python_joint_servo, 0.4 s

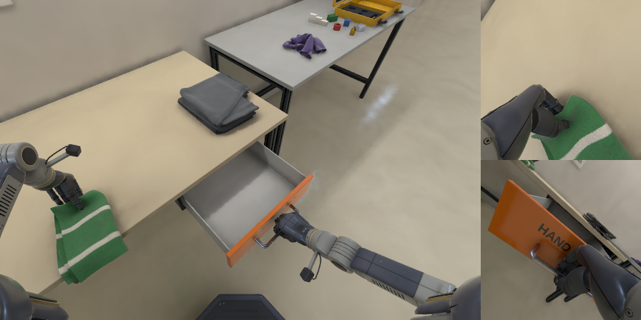R joints 85 48 -141 88 23 3 12, 379 -134 689, 24 22 -94, 67 66 33, 0, tips 16 40 124, 22 52 124, 5 51 124, -13 54 120, -27 55 109. L joints 79 57 -76 72 52 -83 23, 420 490 822, -39 -27 -88, -74 -49 47, 4, tips 14 -31 126, 21 -50 126, 4 -51 127, -13 -47 122, -28 -49 109. Torso joints 583. Base. Head 0 52. Camera 108 1 1437, 61 0 -79, 0 -100 0
right.servo_j([1.482, 0.846, -2.462, 1.538, 0.409, 0.060, 0.201])
right.gripper.move(0.000)
right.move_thumb(0.016, 0.040, 0.124)
right.move_index(0.022, 0.052, 0.124)
right.move_middle(0.005, 0.051, 0.124)
right.move_ring(-0.013, 0.054, 0.120)
right.move_little(-0.027, 0.055, 0.109)
left.servo_j([1.376, 1.000, -1.323, 1.261, 0.901, -1.452, 0.395])
left.gripper.move(0.004)
left.move_thumb(0.014, -0.031, 0.126)
left.move_index(0.021, -0.050, 0.126)
left.move_middle(0.004, -0.051, 0.127)
left.move_ring(-0.013, -0.047, 0.122)
left.move_little(-0.028, -0.049, 0.109)
torso.move(0.583)
base.move(0.000, 0.000, 0.000)
head.move(0.002, 0.907)

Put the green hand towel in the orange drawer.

right.servo_j([1.484, 0.851, -2.461, 1.545, 0.417, 0.057, 0.210])
right.move_thumb(0.018, 0.066, 0.112)
right.move_index(0.020, 0.041, 0.119)
right.move_middle(0.005, 0.050, 0.124)
right.move_ring(-0.012, 0.049, 0.118)
right.move_little(-0.026, 0.050, 0.108)
left.servo_j([1.395, 1.016, -1.345, 1.291, 0.909, -1.445, 0.414])
left.gripper.move(0.000)
left.move_thumb(0.019, -0.069, 0.109)
left.move_index(0.019, -0.033, 0.118)
left.move_middle(0.005, -0.039, 0.121)
left.move_ring(-0.012, -0.047, 0.122)
base.move(0.000, 0.000, -0.001)
head.move(0.000, 0.907)
